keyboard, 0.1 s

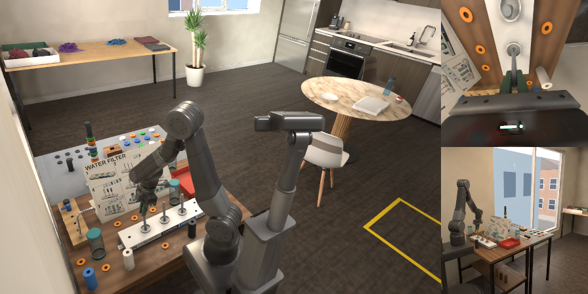R -274 980 890, -20 97 -16, 61 0 -79, 11. Base. Camera 1141, 4 56 83, 100 -8 0

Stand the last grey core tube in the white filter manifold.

> f2 x11
